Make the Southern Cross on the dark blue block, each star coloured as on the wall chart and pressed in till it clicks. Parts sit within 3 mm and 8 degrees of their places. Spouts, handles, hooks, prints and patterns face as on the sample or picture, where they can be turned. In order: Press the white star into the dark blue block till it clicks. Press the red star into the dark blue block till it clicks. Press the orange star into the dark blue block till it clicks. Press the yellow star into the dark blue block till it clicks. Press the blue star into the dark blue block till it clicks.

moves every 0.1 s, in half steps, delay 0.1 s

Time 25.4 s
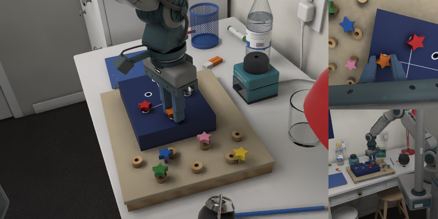C538 R489618395500600500444500583026e441505345

R500518500
R500504500
R500502500
R500502500500500500510
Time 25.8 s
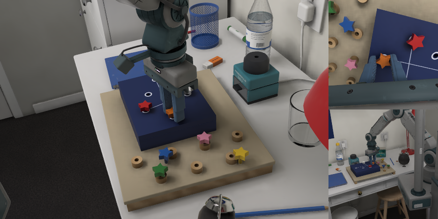C538 R489618395500600500444500583026e440504345

hold
hold
hold
R500496500
R502482499
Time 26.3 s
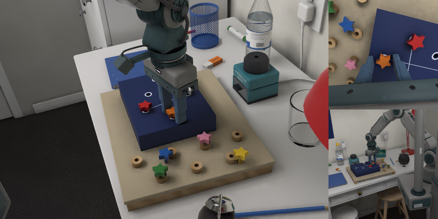C538 R489618395500600500444500583036e440505345

R506466494
R532462471500504500500
R560470448500508500500
R578484434500512500500
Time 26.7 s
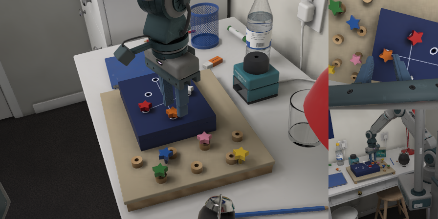C538 R491612392500600500445500583036e440502342

R580496430500514500500
R579504431500514500500
R574512436500514500500
R559524449500514500500
